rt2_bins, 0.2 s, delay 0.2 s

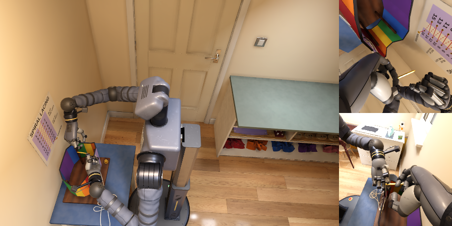R 435 -5 441, -42 10 -90, 20 98 1, 6, tips 18 32 106, 18 62 108, 6 43 74, -10 41 65, -22 39 59. L 415 21 407, 26 -86 44, -27 37 89, 0, tips 18 -36 106, 19 -50 108, 7 -44 66, -10 -41 59, -22 -40 53. Base. Camera 46 649 1600, -4 -61 -79, -100 -3 7

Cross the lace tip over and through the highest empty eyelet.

0 126 115 125 143 156 102 239 128 128 128 128 128 128 128 128 128 128 128 128 128 128 128 130 134 123 146 92 114 255 128 128 128 128 128 128 128 128 128 128 128 128 128 128 128 128 128 128
